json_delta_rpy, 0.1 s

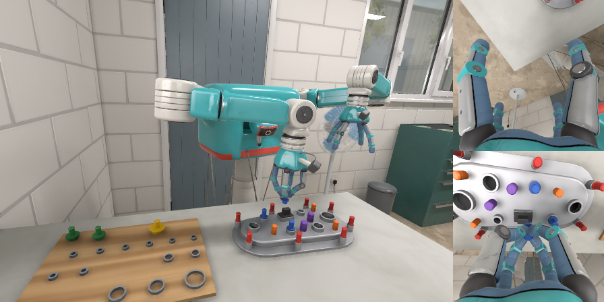R 439 -177 991, 0 -1 -100, -84 -55 1, 5, tips 0 -8 122, 8 0 122, 0 11 122, -11 0 122. L 412 122 1092, 0 0 -100, 0 -100 0, 126, tips 0 73 123, 73 0 123, 0 -73 123, -73 0 123. Base. Camera 812 -593 1253, -83 49 -27, 50 86 4

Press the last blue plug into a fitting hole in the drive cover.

{"right": {"position": {"x": -0.6, "y": 17.2, "z": -3.0}, "rotation": {"roll": 0.3, "pitch": -0.3, "yaw": 0.3}, "grip": 0.00}}
